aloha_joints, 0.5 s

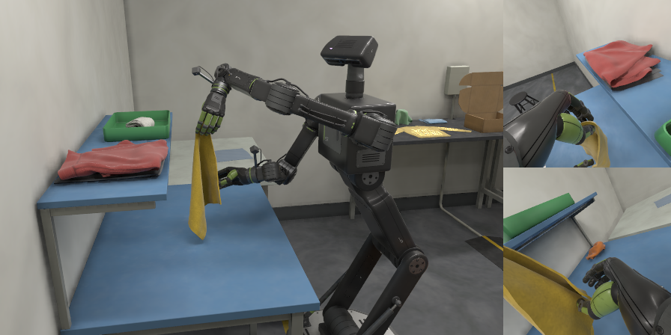R joints 28 11 -57 108 -46 -99 147, 529 -87 1007, 93 17 -33, 18 -98 1, 32, tips 15 24 124, 21 71 125, 4 71 125, -13 72 122, -28 74 110. L joints 111 -11 -90 54 68 -115 143, 573 -34 1225, 42 -7 -91, -16 -99 0, 2, tips 15 -38 124, 21 -56 125, 4 -55 125, -12 -50 122, -27 -52 109. Torso joints 478. Base. Camera 719 1440 1574, -20 -93 -31, -98 22 -1
[1.944, -0.200, -1.579, 0.934, 1.179, -2.008, 2.492, 0.02, 0.015, -0.038, 0.124, 0.021, -0.056, 0.125, 0.004, -0.055, 0.125, -0.012, -0.050, 0.122, -0.027, -0.052, 0.109, 0.485, 0.198, -0.996, 1.890, -0.805, -1.723, 2.568, 0.33, 0.015, 0.024, 0.124, 0.021, 0.071, 0.125, 0.004, 0.071, 0.125, -0.013, 0.072, 0.122, -0.028, 0.074, 0.110, 0.478, 0.000, 0.000, 0.000]

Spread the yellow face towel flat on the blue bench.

[1.945, -0.200, -1.579, 0.936, 1.179, -2.009, 2.494, 0.01, 0.015, -0.039, 0.125, 0.021, -0.055, 0.125, 0.004, -0.055, 0.125, -0.012, -0.050, 0.122, -0.027, -0.052, 0.109, 0.493, 0.188, -0.985, 1.850, -0.804, -1.700, 2.589, 0.35, 0.015, 0.022, 0.124, 0.021, 0.071, 0.125, 0.004, 0.071, 0.126, -0.013, 0.068, 0.122, -0.028, 0.070, 0.110, 0.478, 0.000, 0.000, 0.000]
